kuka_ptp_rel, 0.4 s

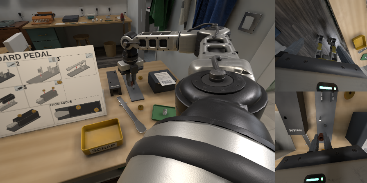R joints 77 89 -84 93 -91 82 -143, 364 -517 70, 0 0 -100, -53 -84 0, 17. L joints 132 43 -102 107 -56 98 -117, 367 168 315, 0 0 -100, 0 -100 0, 110. Torso joints 387. Base. Head -61 40. Camera 81 -74 450, 37 -67 -64, -87 -49 0

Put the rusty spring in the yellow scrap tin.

R: PTP_REL {A1 -1.44, A2 -0.17, A3 1.68, A4 17.55, A5 -1.85, A6 0.91, A7 25.98}
R: GRIP(9.3)
